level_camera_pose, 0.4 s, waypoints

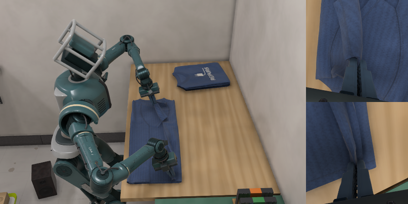R 48 1241 1082, 35 94 1, 94 -35 1, 4. L -33 1181 1574, 27 96 1, -96 27 -2, 3. Base. Camera 2079, -2 60 80, 100 3 0
R512810520535594501594465501004 L492795644527596501404527498003 B500500500

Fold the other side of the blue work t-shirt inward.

R511812520544590502590456501000 L483804644527596501404527499001
